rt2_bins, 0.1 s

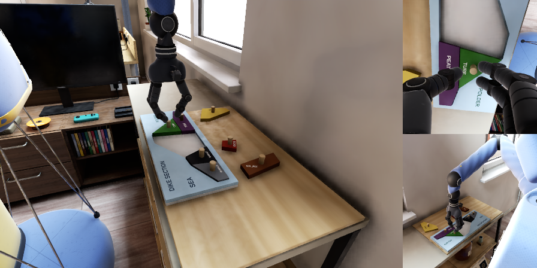R 573 -165 84, 1 0 -100, -100 3 -1, 24, tips 0 -24 177, 15 23 178, -15 22 179. Camera 379 -801 388, 38 78 -50, 90 -43 1

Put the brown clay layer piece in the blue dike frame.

0 137 114 131 128 128 128 214 128 128 128 128 128 128 128 128 128
